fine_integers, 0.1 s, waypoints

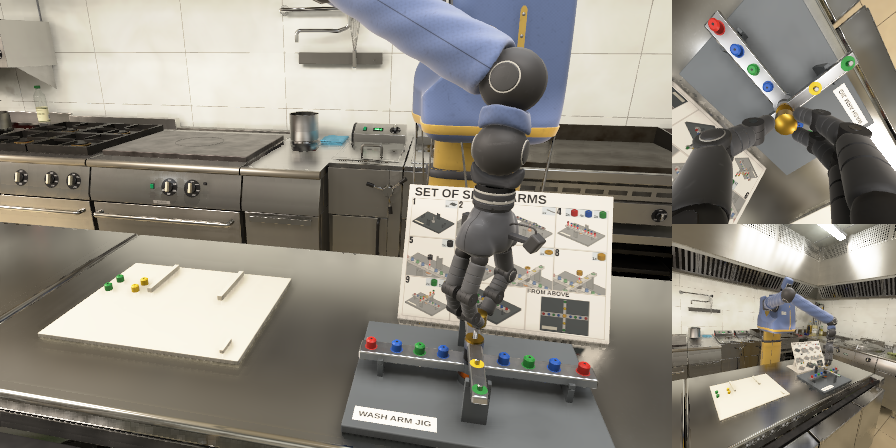R 859 -82 159, 0 0 -100, 72 -70 0, 23, tips 0 -23 176, 15 21 178, -15 22 178. Base. Camera 1563 -193 565, -92 -17 -36, -18 98 0
85941,-8223,15896,28916,12208,-77,2253,0,-2321,17615,1517,2146,17792,-1517,2219,17808,0,0,0

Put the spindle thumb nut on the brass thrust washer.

85744,-8259,15296,28977,12229,-11,784,0,-1751,17414,1517,1778,17653,-1517,1639,17622,10,51,0
